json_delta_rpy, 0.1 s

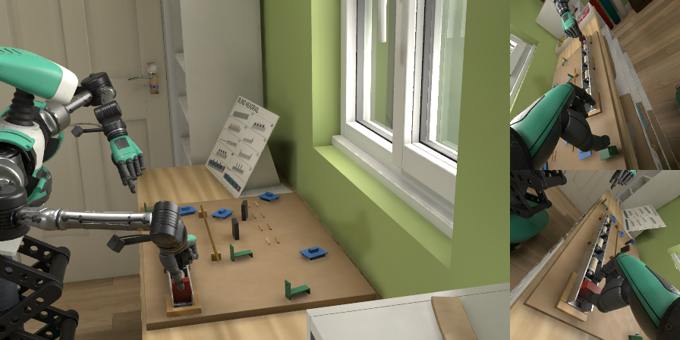R 479 -509 76, 18 8 -98, 2 100 9, 4, tips 15 33 124, 16 59 125, 7 45 63, -11 42 56, -22 42 51. L 377 -6 139, 14 3 -99, -27 96 -1, 43, tips 15 -7 124, 14 -86 125, 6 -44 74, -10 -40 66, -22 -39 59. Base. Camera 435 -1712 686, 17 94 -30, 98 -19 -4

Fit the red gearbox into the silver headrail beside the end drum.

{"right": {"position": {"x": -0.1, "y": -0.2, "z": -0.7}, "grip": 0.00}}
